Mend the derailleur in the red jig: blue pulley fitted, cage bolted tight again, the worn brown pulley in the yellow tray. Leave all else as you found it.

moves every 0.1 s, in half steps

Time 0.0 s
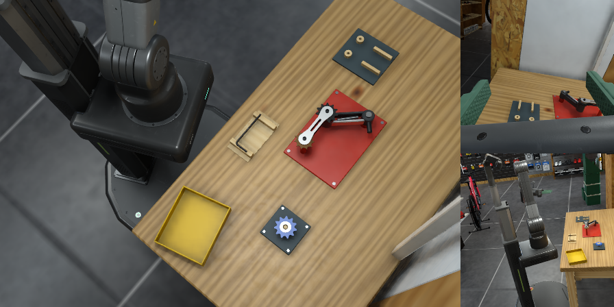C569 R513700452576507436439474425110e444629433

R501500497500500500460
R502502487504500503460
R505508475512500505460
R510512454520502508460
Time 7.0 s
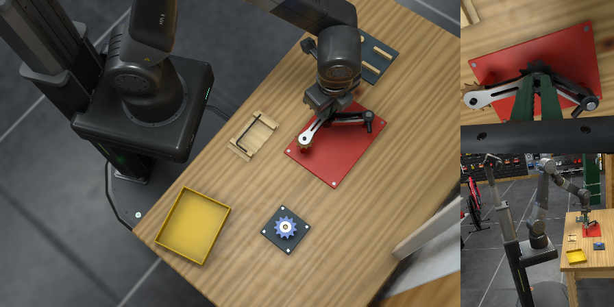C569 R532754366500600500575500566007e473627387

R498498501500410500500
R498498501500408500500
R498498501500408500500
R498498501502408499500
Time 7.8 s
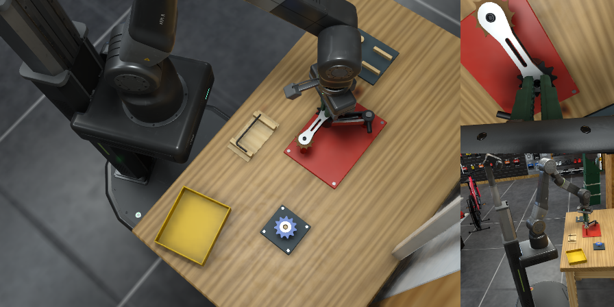C569 R532753366500600500459500591007e472627387

R498498501500498500500
hold
hold
hold
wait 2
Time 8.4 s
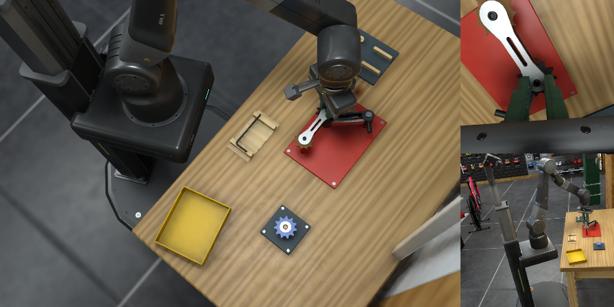C569 R532753366500600500459500591015e472627387

R499488498500506500500
R496476497500512500500
R486478487500522500500
R478488475500532500500
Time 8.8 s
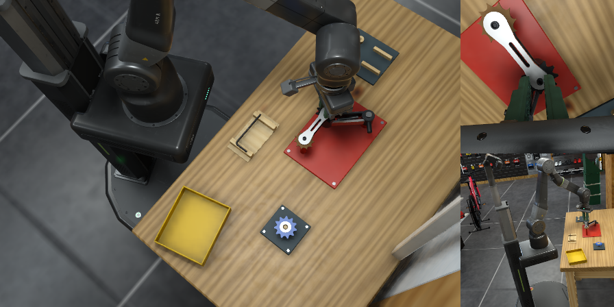C569 R530750364500600500471500596015e469626387

R472496467500536500500
R468498465500538500500
R467498463500538500500
R468500465500538500500
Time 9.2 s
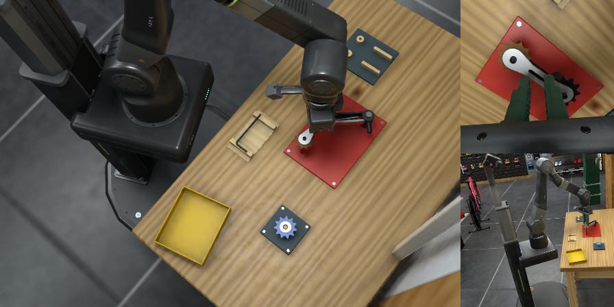C569 R524749356500600501499499600015e466625384

R468500465498538501500
R469502467498534501500
R479504477500526500500
R490506489500518500500
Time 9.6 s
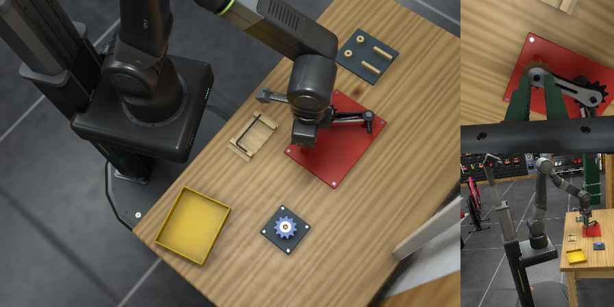C569 R519750351500600500522500598015e463624382

R496506497
hold
hold
hold
R501508502
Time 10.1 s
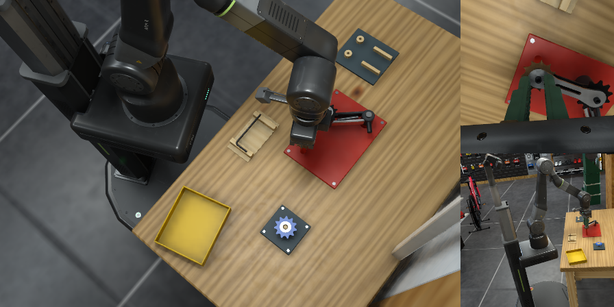C569 R519751350500600500524500597015e464624381

R501516502500500500485
R499512503
hold
hold
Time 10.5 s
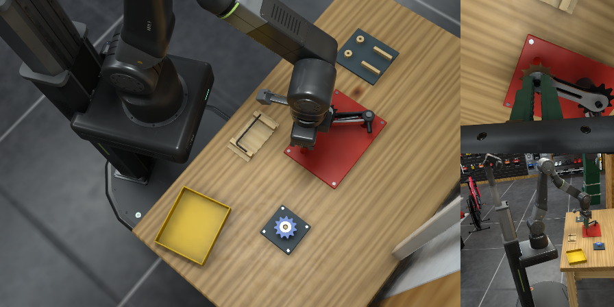C569 R519753351500600500524500597007e466625381

hold
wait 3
R498498501500454500500
R498498501500408500500
R498498501500392500500
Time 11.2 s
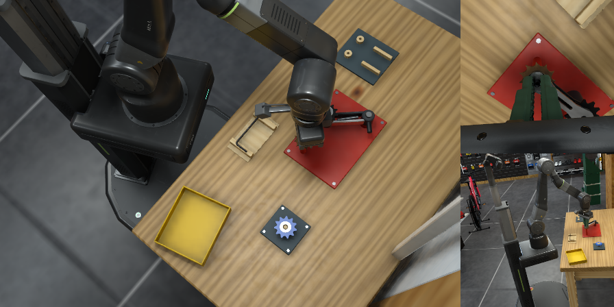C569 R519753351500600500480500598007e466625381

R498498501500392500500
R498498501500392500500
R500498500500390500500
R500498500500390500500
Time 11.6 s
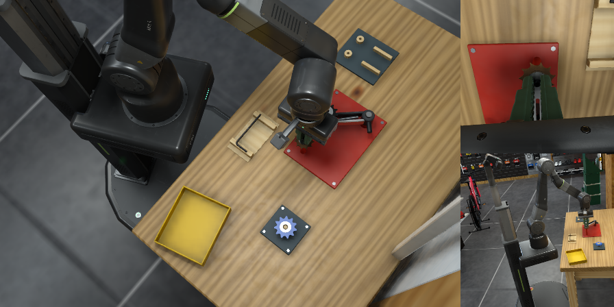C569 R519753351499600500414499551007e466625381

R500498500502392499500
R500498500502392499500
R500498500499390498500
R500498500499390498500
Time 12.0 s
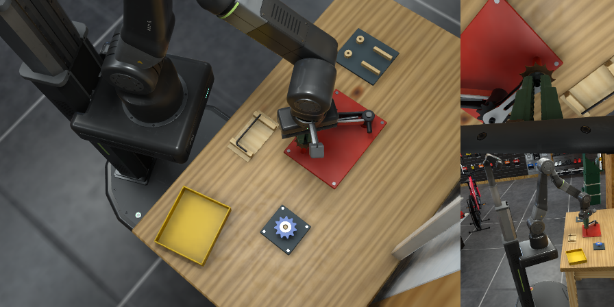C569 R519753351500600500404500471007e466625381

R500498500499390498500
R500498500500392500500
R500498500500400500510
R500498500502436499507
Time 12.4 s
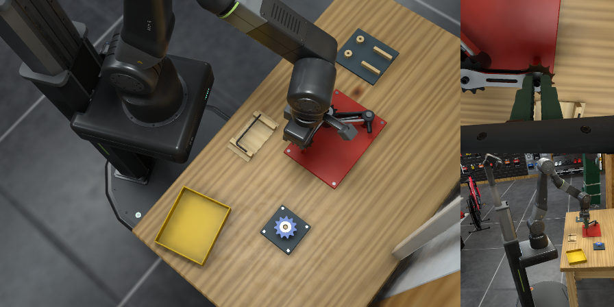C569 R519753351499600500451500413007e466625381

hold
hold
R498500501500508500500
R498500501500546500500
